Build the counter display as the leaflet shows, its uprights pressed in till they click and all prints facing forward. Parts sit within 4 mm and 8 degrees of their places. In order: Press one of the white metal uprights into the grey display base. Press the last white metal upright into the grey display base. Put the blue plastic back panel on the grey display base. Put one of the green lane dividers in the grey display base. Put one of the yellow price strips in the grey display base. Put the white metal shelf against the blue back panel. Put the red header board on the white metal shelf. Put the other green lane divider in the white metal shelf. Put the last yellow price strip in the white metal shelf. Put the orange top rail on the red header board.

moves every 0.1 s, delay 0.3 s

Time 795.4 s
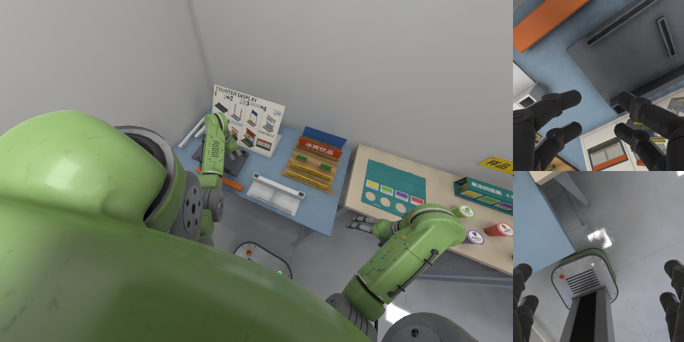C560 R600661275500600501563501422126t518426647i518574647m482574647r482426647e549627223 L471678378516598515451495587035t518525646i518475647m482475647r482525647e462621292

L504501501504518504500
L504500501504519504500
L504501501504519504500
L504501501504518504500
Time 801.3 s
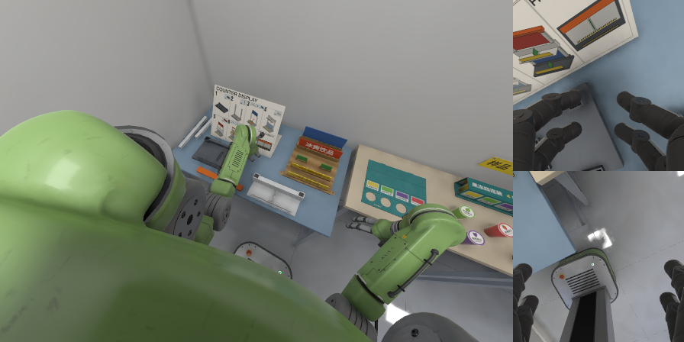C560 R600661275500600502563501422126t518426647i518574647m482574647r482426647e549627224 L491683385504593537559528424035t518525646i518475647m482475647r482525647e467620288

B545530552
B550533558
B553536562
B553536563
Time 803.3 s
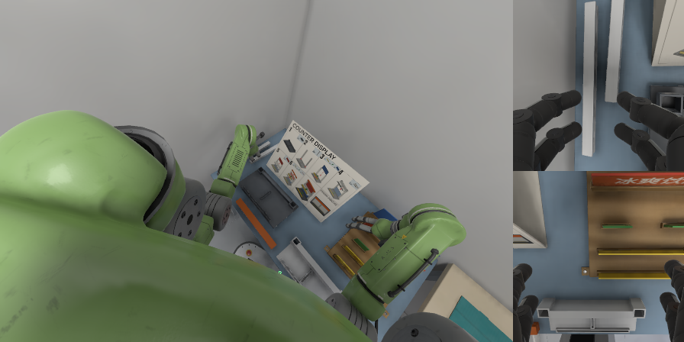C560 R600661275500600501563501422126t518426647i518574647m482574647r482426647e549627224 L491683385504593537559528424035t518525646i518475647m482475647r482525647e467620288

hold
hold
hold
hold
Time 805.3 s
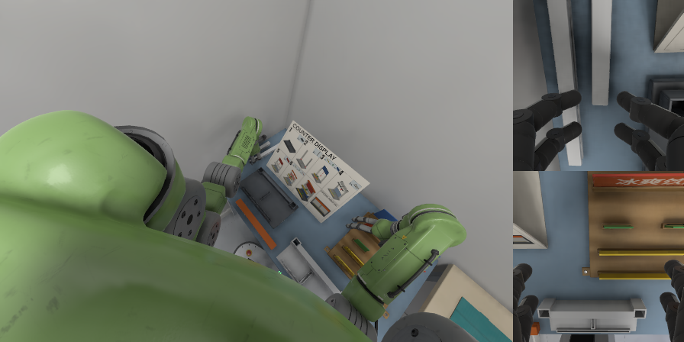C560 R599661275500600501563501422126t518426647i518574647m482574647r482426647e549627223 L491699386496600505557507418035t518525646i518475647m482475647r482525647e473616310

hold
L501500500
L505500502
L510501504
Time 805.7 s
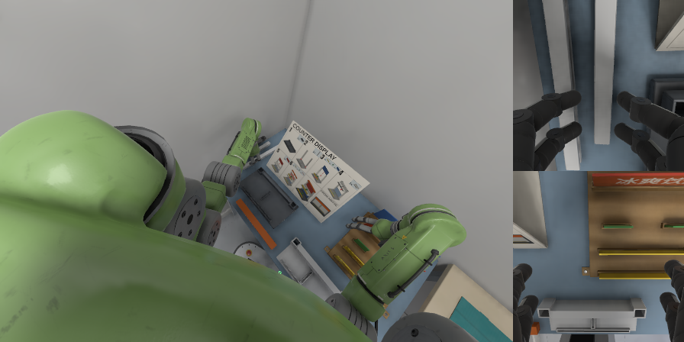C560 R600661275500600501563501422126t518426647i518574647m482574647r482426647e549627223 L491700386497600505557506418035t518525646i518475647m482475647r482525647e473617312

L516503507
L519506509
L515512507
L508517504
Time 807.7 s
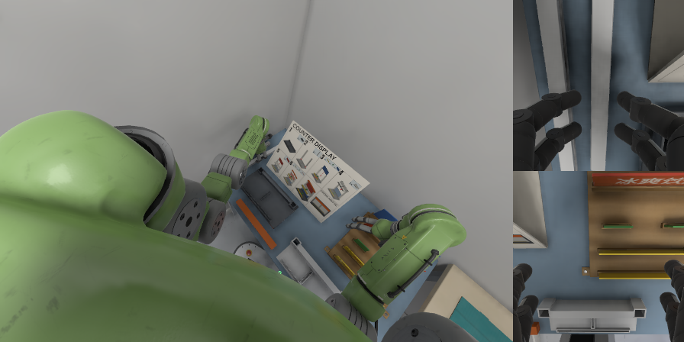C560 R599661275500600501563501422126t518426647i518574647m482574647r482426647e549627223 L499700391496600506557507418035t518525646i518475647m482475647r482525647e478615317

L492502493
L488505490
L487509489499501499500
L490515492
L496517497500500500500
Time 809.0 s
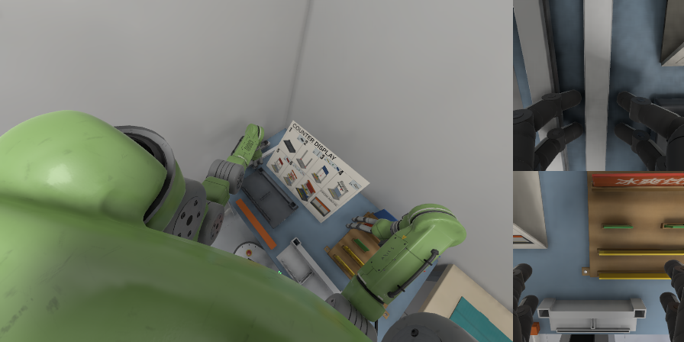C560 R599661275500600501563501422126t518426647i518574647m482574647r482426647e549627223 L494710387496600505557506418035t518525646i518475647m482476646r482525647e475619315

Li500505500
Lt500495500i500505500m500505500r500495500
Lt500495500i500505500m500506500r500495500
Lt500495500i500505500m500506500r500495500
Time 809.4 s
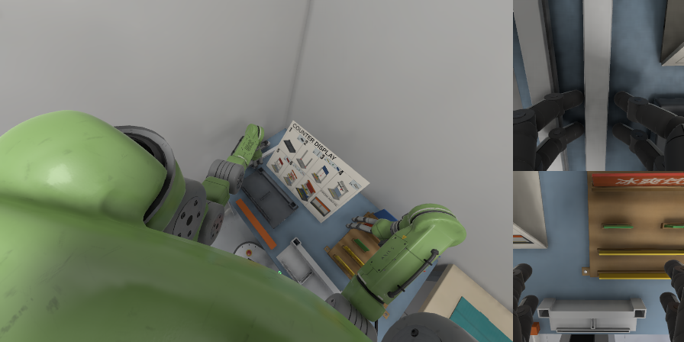C560 R599661275500600501563501422126t518426647i518574647m482574647r482426647e549627223 L494710386497600505557506418028t518522646i518478647m482478647r482522646e475619315

Lt500495500i500506500m500506500r500495500
Lt500492497i500512495m500513495r500489496
Lt500476487i500536479m500536479r500465480
Lt500463474i500551458m500551457r500450459
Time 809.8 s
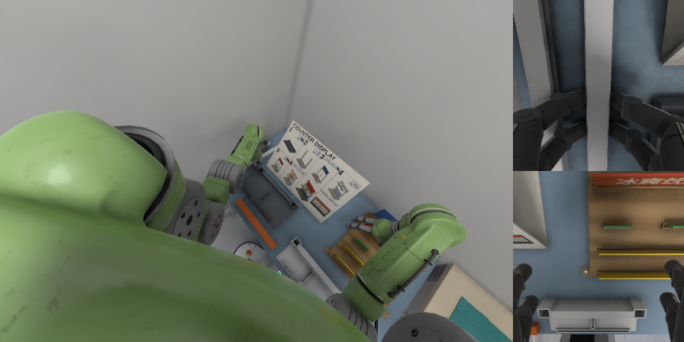C560 R600661275500600501563501422126t518426647i518574647m482574647r482426647e549627223 L494710386497600504557505418019t518517647i518482647m482483647r482518647e475619315

L500498499t500459470i500554452m500553451r500446452
L500492499i500553453m500553453r500447454
L500483500t500461472r500448455
L503470499501499499500
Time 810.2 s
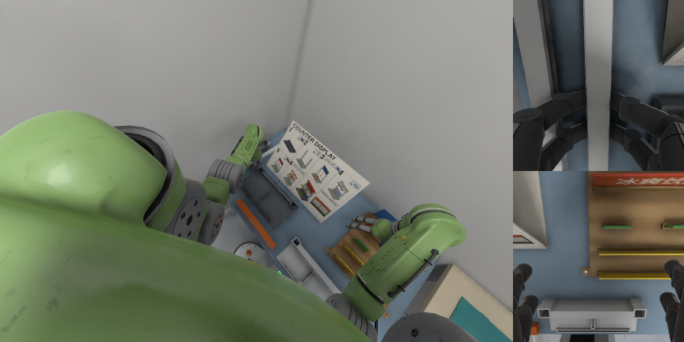C560 R599661275500600501563501422126t518426647i518574647m482574647r482426647e549627223 L494710386497600504557505418014t518514645i518485646m482486646r482515645e475619315

L506459498502498498500
L511451496503495496500
Re501501501 L516447494504492495500e498487483
L519449491505487494500
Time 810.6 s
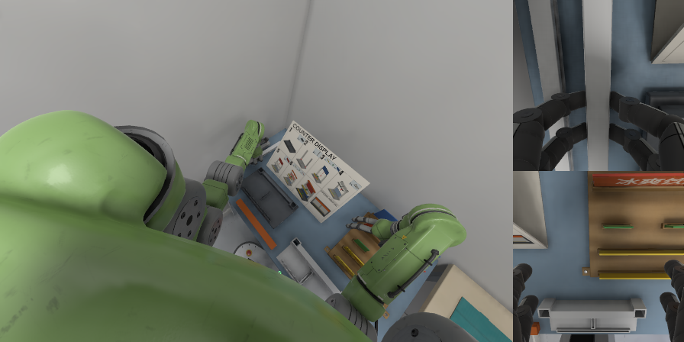C560 R599661275500600501563501422126t518426647i518574647m482574647r482426647e549627223 L495701386497600505558506419014t519514645i518484646m482485646r482515645e475618312

L520452490506484494500
L519460488506483494500
L519465486506483495500
L518472484507483495500
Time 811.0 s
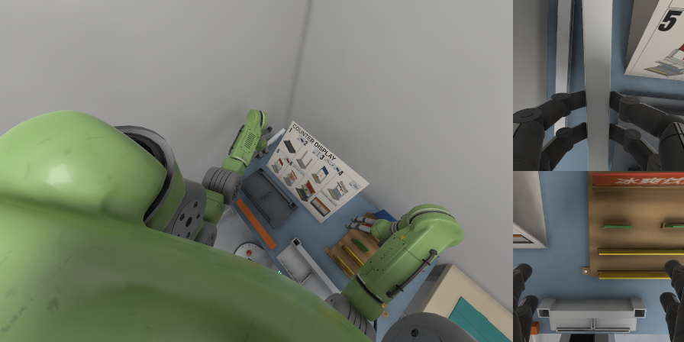C560 R599662275500600501563501423126t518426647i518574647m482574647r482426647e549628223 L502681384504599512569506428014t519514645i518484646m482485646r482515645e474614305

L517477483508483495500
L517483479510485495500
L517487475511486495500
L518493471513488494500
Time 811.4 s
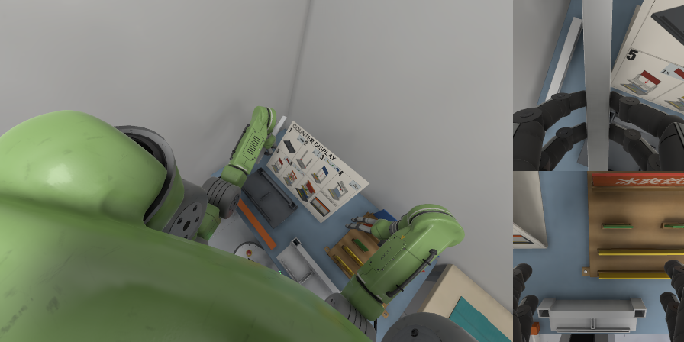C560 R599662275500600501563501422126t518426647i518574647m482574647r482426647e549628223 L510667378506597524586507449014t519514645i518484646m482485646r482515645e473614295

L519500467515492494500
L519506464517497493500
L518509463518502493500
L515512465517506493500
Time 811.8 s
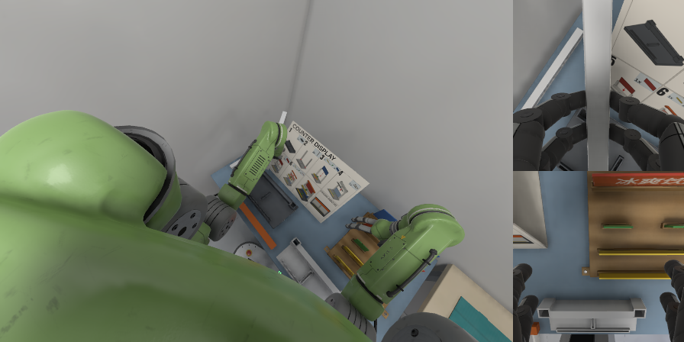C560 R599662275500600501563501422126t518426647i518574647m482574647r482426647e549628223 L518663368507591542594507467014t519514645i518484646m482485646r482515645e470617282

L514513467515508493500
L513513470514510492500
L512512472513512492500
L511511474513513492500e469508487
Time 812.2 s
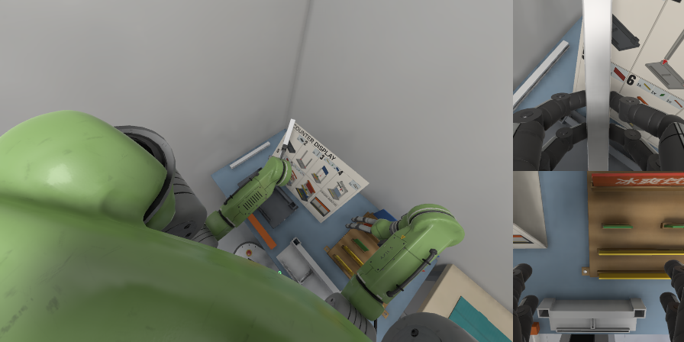C560 R600662275500600501563501422126t518426647i518574647m482574647r482426647e549628224 L526667354517576562594507465014t519514645i518484646m482485646r482515645e457623267

L511510475513512491500e472508491
L511510476512512491500
L511508477511513491500
L511508477511513490500
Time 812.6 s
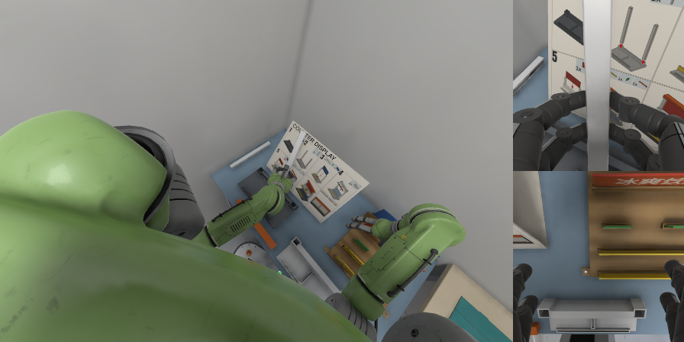C560 R600661275500600501563501422126t518426647i518574647m482574647r482426647e549627224 L532670343536560571587505451014t519514645i518484646m482485646r482515645e444625260

L511508478511512489500
L511507479511512488500
L510506480510512488500
L509506481510510488500
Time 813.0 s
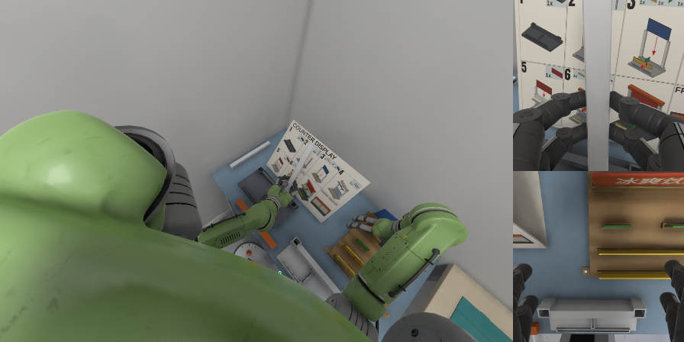C560 R600661275500600501563501422126t518426647i518574647m482574647r482426647e549627224 L537673333556542571578503437014t519514645i518484646m482485646r482515645e434628259

L508506482510509488500
L506506484509507487500
L504506486508506488500
L501506489507504491500
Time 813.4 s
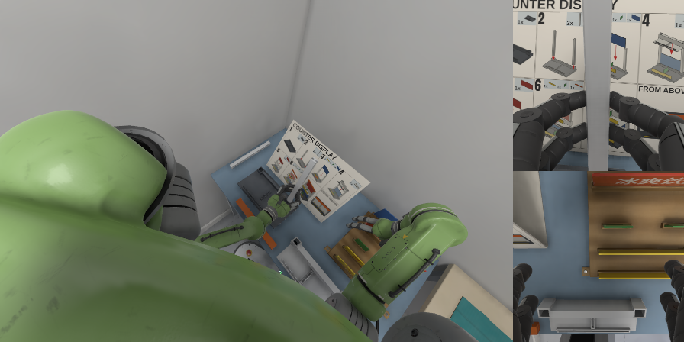C560 R600661275500600501563501422126t518426647i518574647m482574647r482426647e549627224 L542675325572520566567501426014t519514645i518484646m482485646r482515645e429634259

L498505492504502494500
hold
L499500498
hold
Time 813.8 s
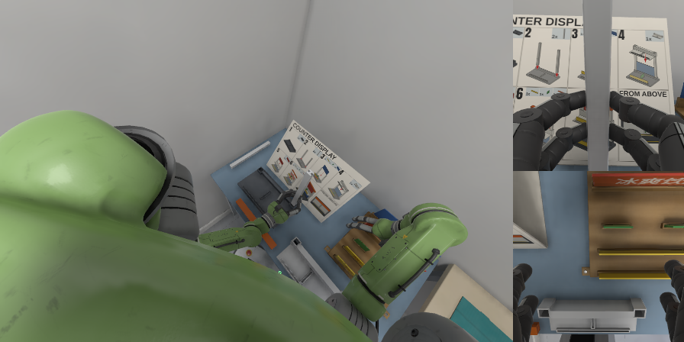C560 R600661275500600501563501422126t518426647i518574647m482574647r482426647e549627224 L543678320579502562562500421014t519514645i518484646m482485646r482515645e430638261

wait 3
L499500500
hold
L500499500
L500499500
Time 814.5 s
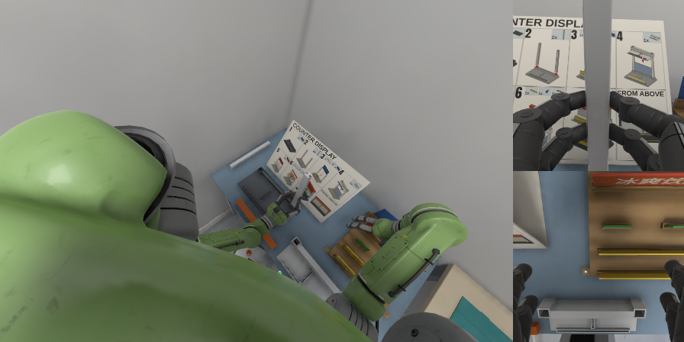C560 R600661275500600501563501422126t518426647i518574647m482574647r482426647e549627224 L543678319579501562562500421014t519514645i518484646m482485646r482515645e430638262

hold
hold
L500501500502500500500
L500503501502499501500
L501505501502499501500
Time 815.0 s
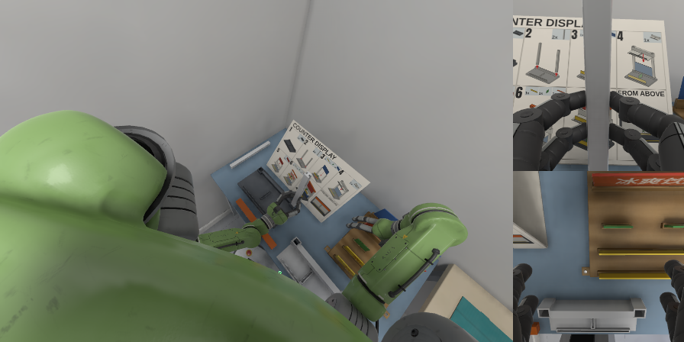C560 R600661275500600501563501422126t518426647i518574647m482574647r482426647e549627224 L543678319579501562562500421014t519514645i518484646m482485646r482515645e430638262

L500506500502499501500
L500507500
L500507500
L500508500
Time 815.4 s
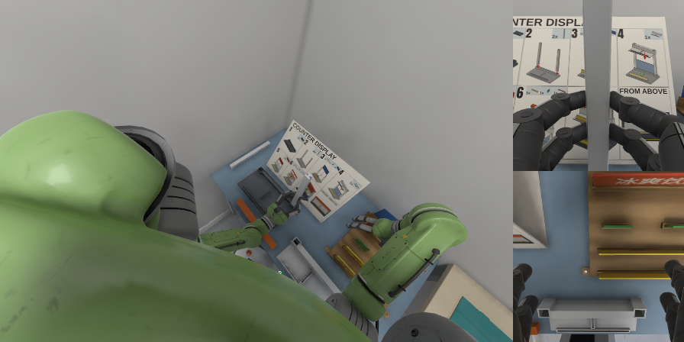C560 R600661275500600501563501422126t518426647i518574647m482574647r482426647e549627224 L543680320578500562562502422014t519514645i518484646m482485646r482515645e432639262

L499509499
hold
hold
hold
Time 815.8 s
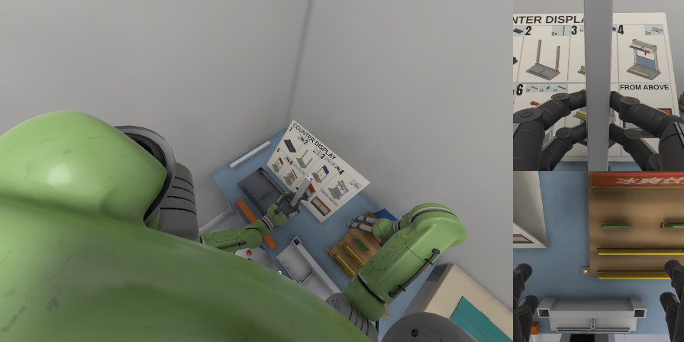C560 R600661275500600502563501422126t518426647i518574647m482574647r482426647e549627224 L544682320578499563563503422014t519514645i518485646m482485645r482515645e434639263

hold
L499503499
L499508499
L500510500
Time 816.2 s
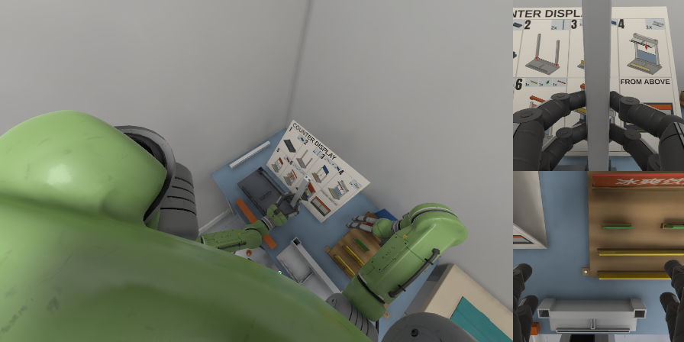C560 R600661275500600501563501422126t518426647i518574647m482574647r482426647e549627224 L543684320578500563563503422014t519514645i518484645m482486646r482515645e434640263

L500509500
L500508500
L499510499
L499512500
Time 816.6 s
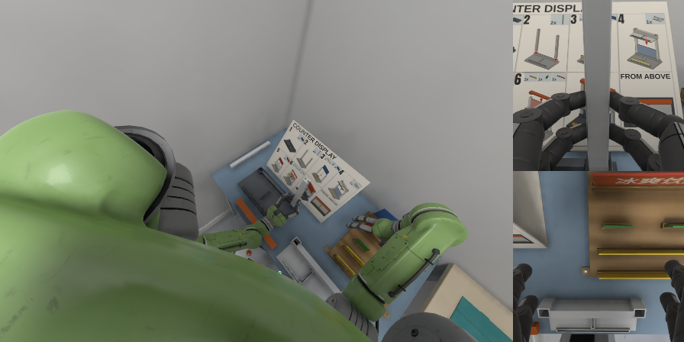C560 R600661275500600501563501422126t518426647i518574647m482574647r482426647e549627224 L543687320578499563563503422014t519514645i518484646m482486645r482515645e436640264

L499513500
L499514500
L499515500
hold
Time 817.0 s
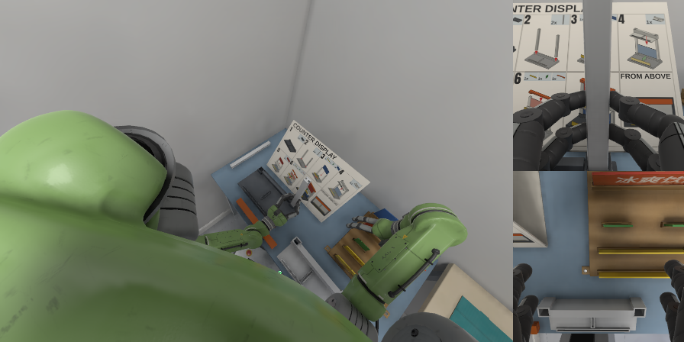C560 R600661276500600502563501422126t518426647i518574647m482574647r482426647e550627225 L544688321578498563563503422014t519514645i518484646m482485645r482515645e438641265

hold
L499511500
L499507500
L499503500
L499500500
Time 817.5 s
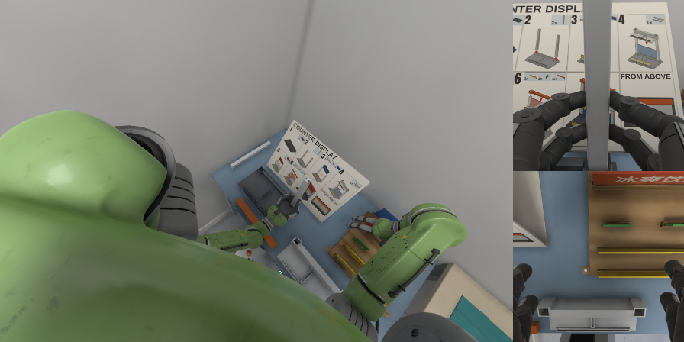C560 R600660276500600502563501422126t518426647i518574647m482574647r482426647e550627225 L544688321578498563563503422014t519514645i518484646m482485645r482514645e439641265

L499498500
L499497500
hold
hold
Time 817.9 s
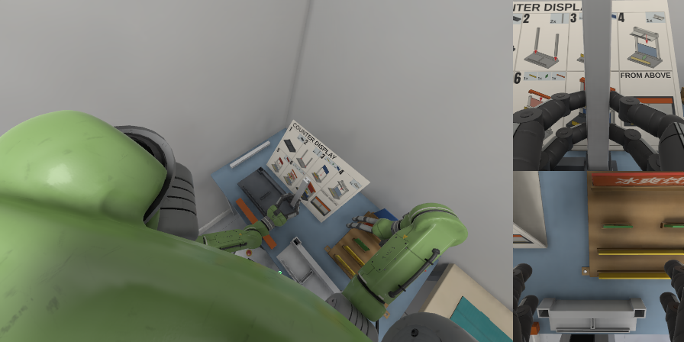C560 R600661275500600501563501422126t518426647i518574647m482574647r482426647e549627224 L543687320578500563563503422014t519514645i518484645m482486645r482515645e436640264

Lt500478489i500533482m500533482r500468483
Lt501500500i500501500m500501500r500499500
Lt500501500i500499500m500499500r500501500
L500497500t500501500i500499500m500499500
Lt500500499i500499499m500499499r500500499
Lt500501499i500498499m500498499r500500499
